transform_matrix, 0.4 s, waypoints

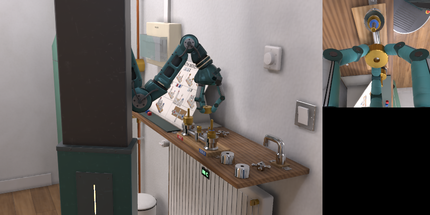R 136 -338 1111, 1 0 -100, 11 99 0, 33, tips 0 -23 152, 21 12 151, -23 13 152. Base. Camera -1248 -334 1458, 96 11 -24, 12 -99 0
matrix: -0.994 0.109 0.012 0.136 0.109 0.994 0.003 -0.338 -0.012 0.004 -1.000 1.111; gripper: 0.033; thumb: 0.000 -0.023 0.152; index: 0.021 0.012 0.151; middle: -0.023 0.013 0.152
base: 0.000 0.000 0.000

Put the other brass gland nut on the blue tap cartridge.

matrix: -0.984 0.178 0.004 0.106 0.178 0.984 -0.002 -0.359 -0.005 -0.001 -1.000 1.085; gripper: 0.018; thumb: 0.000 0.002 0.139; index: -0.008 -0.004 0.133; middle: 0.009 -0.007 0.131
